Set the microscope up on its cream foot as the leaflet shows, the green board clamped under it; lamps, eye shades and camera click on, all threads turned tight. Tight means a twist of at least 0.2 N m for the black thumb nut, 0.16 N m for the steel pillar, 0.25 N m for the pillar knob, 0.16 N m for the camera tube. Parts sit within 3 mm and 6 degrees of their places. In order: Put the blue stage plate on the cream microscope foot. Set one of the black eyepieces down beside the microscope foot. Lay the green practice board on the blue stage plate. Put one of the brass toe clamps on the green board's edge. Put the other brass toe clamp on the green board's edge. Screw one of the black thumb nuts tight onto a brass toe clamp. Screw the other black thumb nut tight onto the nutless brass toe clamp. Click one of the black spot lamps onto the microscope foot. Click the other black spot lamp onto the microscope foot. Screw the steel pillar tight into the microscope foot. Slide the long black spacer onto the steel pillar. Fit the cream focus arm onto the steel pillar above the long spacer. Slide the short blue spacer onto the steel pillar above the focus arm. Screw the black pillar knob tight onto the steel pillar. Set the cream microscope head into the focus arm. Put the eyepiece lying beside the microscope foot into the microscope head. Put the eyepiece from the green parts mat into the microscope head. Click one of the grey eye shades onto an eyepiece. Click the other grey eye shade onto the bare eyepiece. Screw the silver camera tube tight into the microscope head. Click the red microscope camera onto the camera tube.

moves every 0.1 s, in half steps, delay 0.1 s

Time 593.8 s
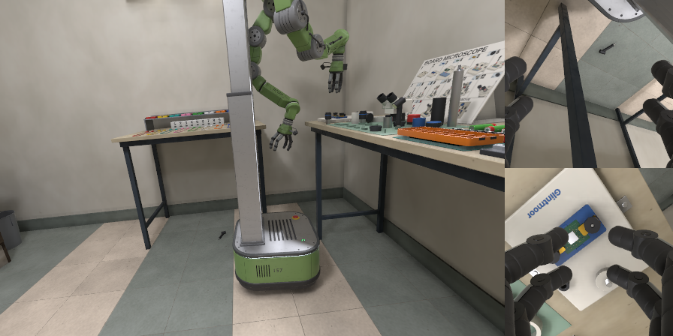C515 R608485597494599513549491587031t518477647i518523646m482523646r482477647e559441531 L527563600467594511428483433099t518558647i518442647m482442647r482558647e488450599

B454467572
B453467574
B456469570
B460471564
B465475556
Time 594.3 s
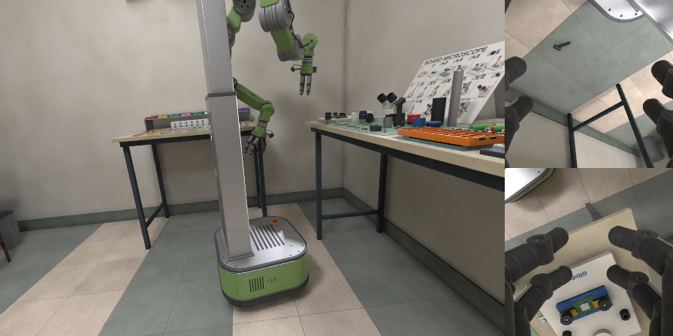C515 R568485601492599511524491597031t518477647i518523646m482523646r482477647e539441525 L489563583466594502448483417099t518558647i518442647m482442647r482558647e453451572

B471481545
B480488530
B491494514
B497499506
B497503509
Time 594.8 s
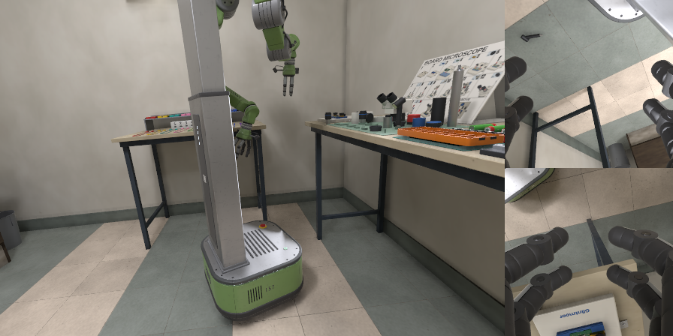C515 R549484599491599511512491599031t518477647i518523646m482523646r482477647e532441522 L474562572466594499458484411099t518558647i518442647m482442647r482558647e442451560

B494507517
B491509526
B487511534
B483514542
B480516550
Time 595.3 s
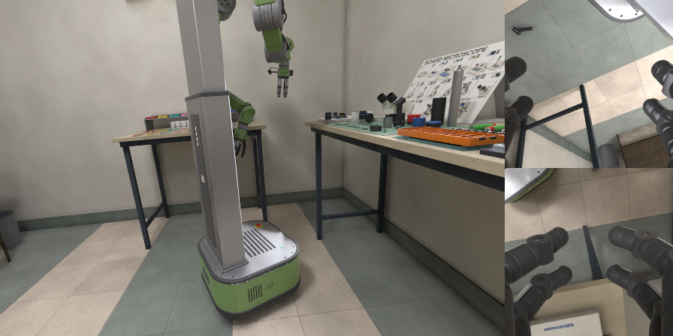C515 R540485606489599509505491599031t518477647i518523646m482523646r482477647e527441528 L466563574466594495465483408099t518558647i518442647m482442647r482558647e434450559

B478518556
B476520562
B474522568
B472523573
B470524577
